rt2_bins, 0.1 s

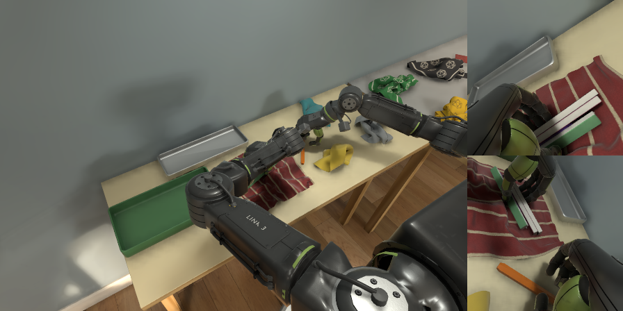R 536 -160 811, -1 0 -100, 64 77 -1, 15, tips 17 26 106, 17 68 108, 7 44 74, -10 40 66, -22 40 59. L 539 26 803, -1 1 -100, -97 -25 1, 34, tips 15 -20 124, 21 -69 125, 4 -69 125, -13 -67 122, -28 -65 110. Base. Camera 53 390 1515, 59 -32 -74, -50 -87 -2

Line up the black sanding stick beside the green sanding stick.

0 128 128 128 128 128 128 215 128 128 128 128 128 128 128 128 128 128 128 128 128 128 128 129 128 128 128 128 124 204 128 128 128 128 128 128 128 128 128 128 129 128 128 128 128 128 128 128
